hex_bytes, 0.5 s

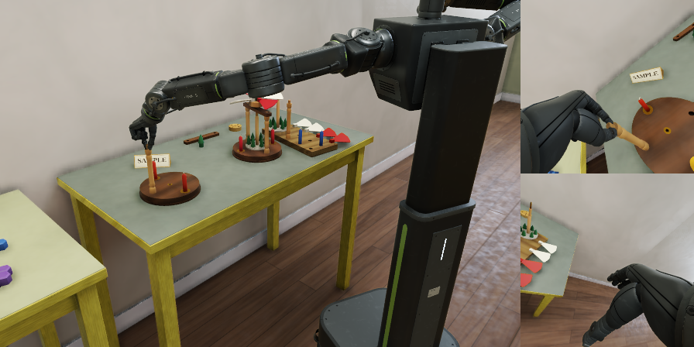R 580 261 1660, 0 100 0, -30 0 96, 81, tips 13 -10 103, 18 89 104, 3 90 105, -11 90 102, -24 88 86. L -341 487 1200, -3 100 3, 80 4 -60, 0, tips 12 -32 104, 13 -50 106, 6 -37 57, -8 -35 51, -18 -34 46. Base. Camera 1521, 0 44 90, 100 0 0

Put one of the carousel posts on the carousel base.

81F80A7FE8008008000008008008008008008008008008008008008008008008007F07E379E800800800F9A7F88568147F2781821800800800800800800800800800800800800
